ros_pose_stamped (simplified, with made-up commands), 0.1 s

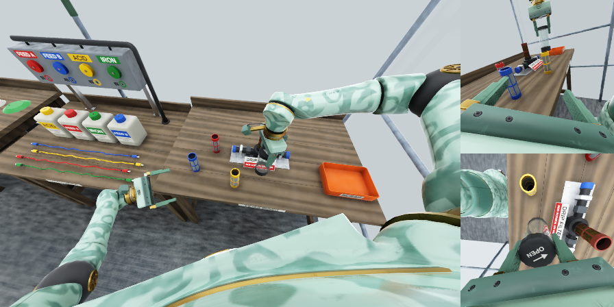R 394 -243 197, 0 0 -100, 100 -9 0, 57. L 441 137 84, 5 -100 -7, -90 -2 -44, 110. Base. Camera 110 -21 658, 58 -17 -80, -28 -96 0
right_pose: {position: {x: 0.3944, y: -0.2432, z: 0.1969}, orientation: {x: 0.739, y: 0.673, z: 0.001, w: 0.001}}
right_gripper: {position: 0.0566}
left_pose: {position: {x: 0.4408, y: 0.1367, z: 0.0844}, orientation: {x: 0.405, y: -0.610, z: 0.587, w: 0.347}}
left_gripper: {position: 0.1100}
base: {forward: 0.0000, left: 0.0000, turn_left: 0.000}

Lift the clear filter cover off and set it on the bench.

right_pose: {position: {x: 0.3946, y: -0.2432, z: 0.1395}, orientation: {x: 0.812, y: 0.584, z: 0.001, w: 0.001}}
right_gripper: {position: 0.0468}
left_pose: {position: {x: 0.4408, y: 0.1368, z: 0.0844}, orientation: {x: 0.404, y: -0.610, z: 0.587, w: 0.347}}
